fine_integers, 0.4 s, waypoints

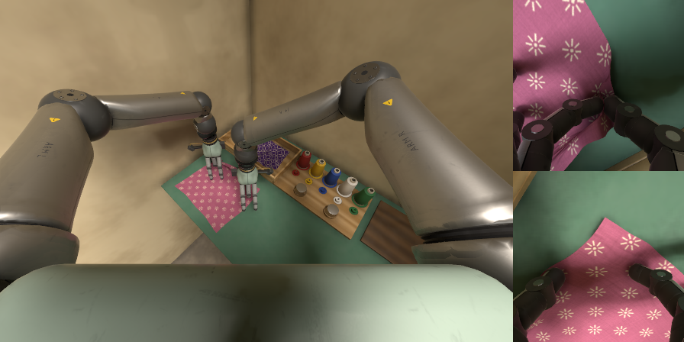R 475 36 818, 0 1 -100, -100 -9 0, 58, tips 0 -40 145, 23 103 129, 0 35 146, -23 103 129. L 600 183 819, 0 0 -100, 100 6 0, 0, tips 0 13 144, 23 -78 145, 0 -3 143, -23 -78 145. Base. Head 0 56. Camera 124 1 1459, 56 0 -83, 0 -100 0
47495,3598,81754,-23125,21189,112,5776,0,-4024,14534,2303,10274,12910,0,3522,14611,-2303,10268,12916,60041,18273,81920,-21491,-22911,92,0,0,1251,14405,2303,-7786,14543,0,-266,14331,-2303,-7800,14512,0,0,0,8,9769

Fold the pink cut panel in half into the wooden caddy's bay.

47535,3643,81518,-23150,21188,144,7201,0,-4379,14517,2303,10305,12883,0,4601,14747,-2303,10288,12907,60042,18284,81902,-21490,-22908,98,0,0,-47,13798,2303,-7776,14550,0,1282,13500,-2303,-7830,14465,-5,14,0,6,9770
